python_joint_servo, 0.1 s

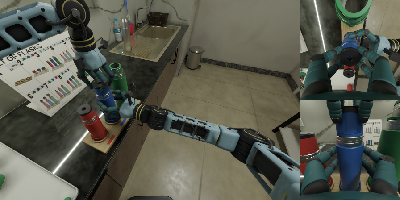R joints 48 24 -75 104 -5 -10 147, 475 164 996, 42 91 0, 91 -42 0, 54, tips 19 -35 130, 19 35 131, -19 35 131, -19 -35 131. L joints 111 41 -91 94 -73 101 -58, 477 170 1082, 0 0 -100, -38 -92 0, 34, tips 19 25 130, 19 -25 131, -19 -24 131, -19 24 131. Torso joints 668. Base. Camera 133 -1 1368, 68 -2 -74, -3 -100 0
right.servo_j([0.844, 0.414, -1.303, 1.814, -0.080, -0.166, 2.560])
right.gripper.move(0.054)
right.move_thumb(0.019, -0.035, 0.130)
right.move_index(0.019, 0.035, 0.131)
right.move_middle(-0.019, 0.035, 0.131)
right.move_ring(-0.019, -0.035, 0.131)
left.servo_j([1.941, 0.718, -1.597, 1.645, -1.275, 1.766, -1.010])
left.gripper.move(0.034)
left.move_thumb(0.019, 0.025, 0.130)
left.move_index(0.019, -0.025, 0.131)
left.move_middle(-0.019, -0.024, 0.131)
left.move_ring(-0.019, 0.024, 0.131)
torso.move(0.668)
base.move(0.000, 0.000, 0.000)

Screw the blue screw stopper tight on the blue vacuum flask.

right.servo_j([0.846, 0.414, -1.303, 1.814, -0.079, -0.166, 2.561])
right.gripper.move(0.040)
right.move_thumb(0.019, -0.012, 0.125)
right.move_index(0.019, -0.001, 0.119)
right.move_middle(-0.019, -0.001, 0.119)
right.move_ring(-0.019, 0.000, 0.120)
left.servo_j([1.913, 0.718, -1.561, 1.643, -1.294, 1.785, -1.539])
left.gripper.move(0.018)
left.move_thumb(0.019, 0.012, 0.127)
left.move_index(0.019, -0.004, 0.124)
left.move_middle(-0.019, -0.004, 0.125)
left.move_ring(-0.019, 0.003, 0.124)
torso.move(0.667)
